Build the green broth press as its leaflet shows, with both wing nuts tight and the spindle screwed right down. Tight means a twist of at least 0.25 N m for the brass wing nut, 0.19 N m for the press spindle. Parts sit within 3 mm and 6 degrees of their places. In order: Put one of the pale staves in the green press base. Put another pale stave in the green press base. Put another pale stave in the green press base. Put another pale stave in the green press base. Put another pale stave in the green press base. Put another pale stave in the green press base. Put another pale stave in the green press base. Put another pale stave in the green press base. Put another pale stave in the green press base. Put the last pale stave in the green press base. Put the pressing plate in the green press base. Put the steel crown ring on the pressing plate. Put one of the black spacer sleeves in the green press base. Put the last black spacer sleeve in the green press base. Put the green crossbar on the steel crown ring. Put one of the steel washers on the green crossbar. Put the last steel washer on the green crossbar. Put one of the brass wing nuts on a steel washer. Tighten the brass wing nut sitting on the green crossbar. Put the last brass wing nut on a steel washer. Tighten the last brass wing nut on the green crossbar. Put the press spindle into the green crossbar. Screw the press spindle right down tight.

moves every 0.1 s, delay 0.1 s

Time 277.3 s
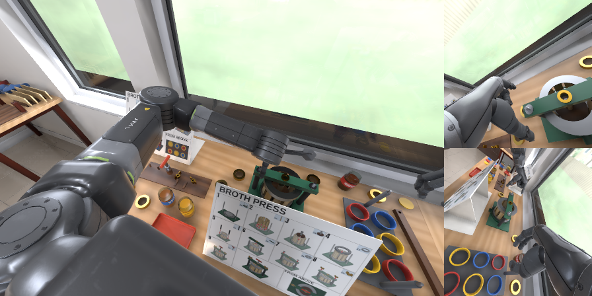C548 R637598296500600500423500563031t515523624i523569625m507570625r490540566l479539559e633545212 L536618340500600501482501402072t515512623i515394624m506456574r490460566l479461560e458557343 E527548

Le512455498
Le514457496
Le510468496
hold
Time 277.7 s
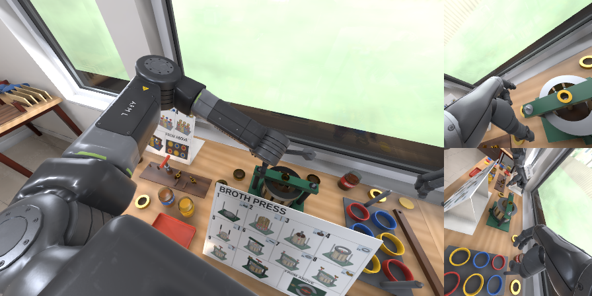C548 R637598297500600500423500563031t515523624i523569625m507570625r490540566l479539559e633545212 L536618340500600501482501402072t515512623i515394624m506456574r490460566l479461560e463542342 E527548

hold
hold
L493501501500506500500t500492502i500502501
L486504502500514500500t500487502i500507502
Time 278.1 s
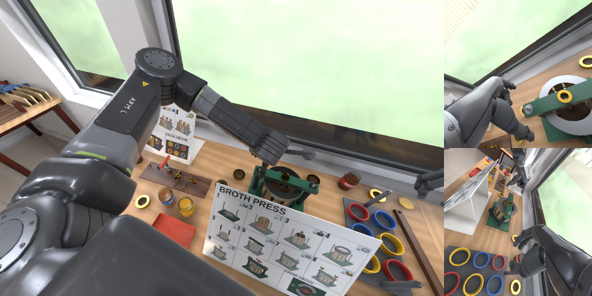C548 R637598297500600500423500563031t515523624i523569625m507570625r490540566l479539559e633545212 L536619340499600500479500402070t515511623i515395624m506456574r490460566l479461560e462541342 E527548

L474509504500527500500t500484501i500511502e456498502
L464512505500537500500t500488500i500512501e437499499
L457514506499544500500t500490500i500511500e423499494
L456515506499546500500t499494500i499510500e423506488
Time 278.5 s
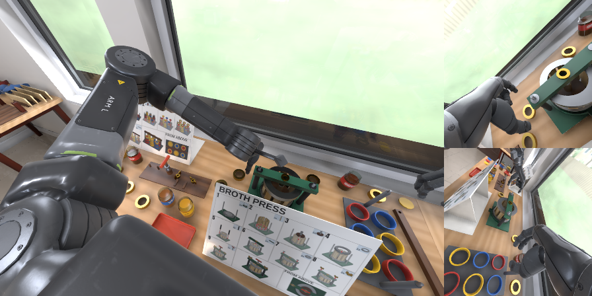C548 R637598296500600500423500563031t515523624i523569625m507570625r490540566l479539559e633545212 L524623342499600500439499421046t516493625i515409626m506456574r490460566l479461560e440540342 E527548

L458515506499545499500t500493500i500510500e435502484
L460516505499543499500i500501500l500500499
L468512505500536499500t500500499i500499500l501500500
L477506505500526499500t500499500i500503500
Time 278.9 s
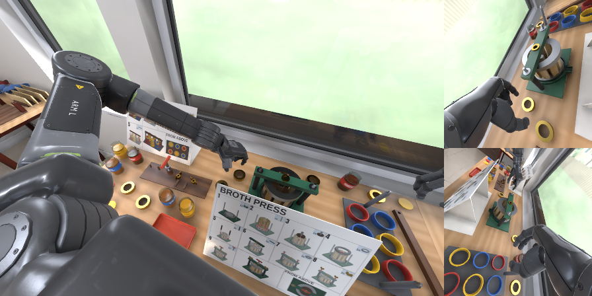C548 R638599297500600500423500563031t515523624i523569625m507570625r490540566l479539559e633545212 L509630344499600500406499467037t515487624i515415626m506456574r490460566l479461559e421538336 E527548

L484504503500517500500t500499500e501481496
L487503503500514500500t500499500i500499499e497496497
L487504502500513500500i500500499e490508497
L487503503501514500500i500501500e486513497
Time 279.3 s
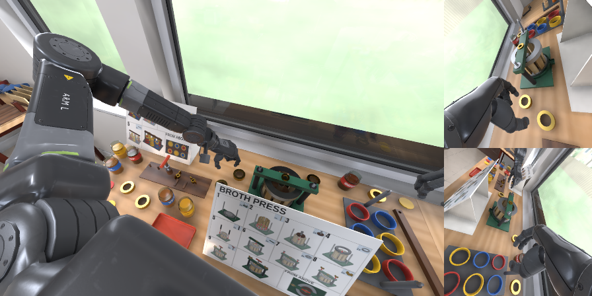C548 R638598297500600500423500563031t515523624i523569625m507570625r490540566l479539559e633545212 L503631346500600500401500488035t515487624i515417625m506456574r490460566l479461560e420534335 E527548

L486505501500514500500
L485506501500516500500
L479507502500523500500e472541490
Re500501500 L474509503500529500500e476542489
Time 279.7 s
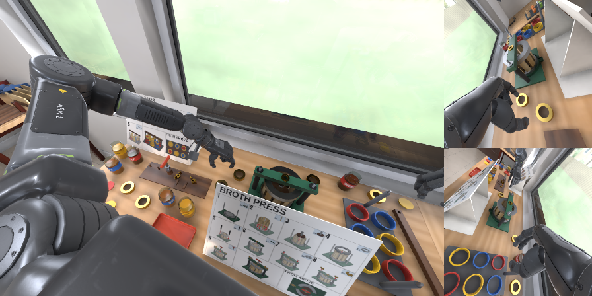C548 R638598297500600500423500563031t515523624i523569625m507570625r490540566l479539559e633545212 L498634347499600500401499511034t515487624i515420626m506456574r490460566l479461560e411545332 E527548

L468510504500533500500e484536491
L463512506500540499500e496527497
L459515506500546499500
L456517507499549500500
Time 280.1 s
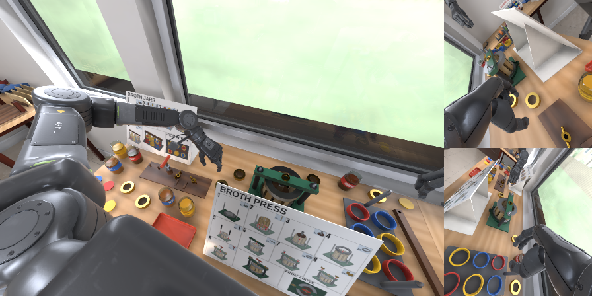C548 R638598297500600500423500563031t515523624i523569625m507570625r490540566l479539559e633545212 L484639349500600500419500559034t515487624i515420626m506456574r490460566l479461560e408557330 E527548

L456517507500549501500
L456516507500550501500e520506511
L456517506500550501500e519503510
L456516507500549501500e516503508
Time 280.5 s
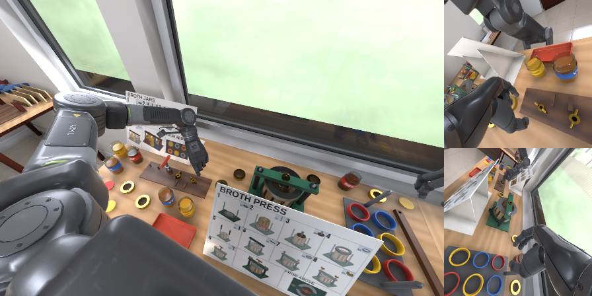C548 R638598296500600500423500563031t515523624i523569625m507570625r490540566l479539559e633545212 L467646352501600500473501596034t515487624i515420626m506456574r490460566l479461560e413560333 E527548

L455517507501549501500e512503506
L455516507501550501500
L458517507501546501500
L470518505501533501500
